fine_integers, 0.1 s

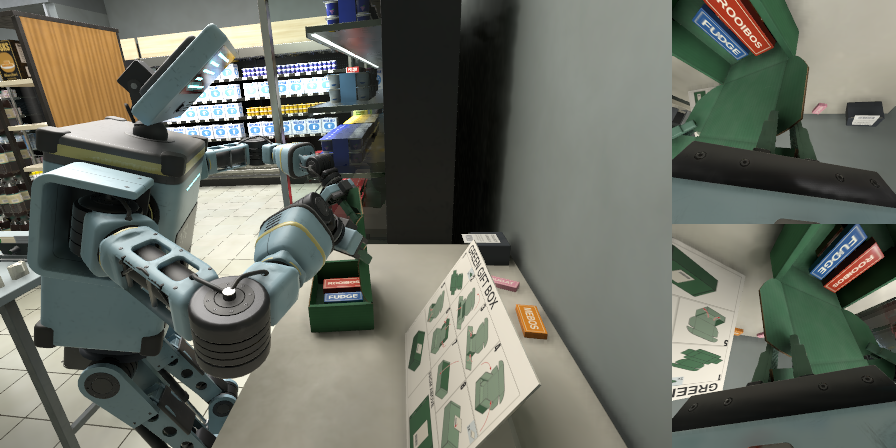R 512 -139 222, 59 38 -71, -54 84 -1, 18. L 568 149 218, 42 -56 -72, 80 60 0, 18. Base. Camera 338 -903 604, 14 93 -35, 98 -18 -7
51161,-13924,22186,-6785,22808,2669,1823,56777,14863,21836,10832,21581,-4355,1790,0,0,0

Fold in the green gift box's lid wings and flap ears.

50783,-12982,22095,-4826,23203,1964,3323,56169,14188,21837,9053,22230,-3632,3290,-12,7,1
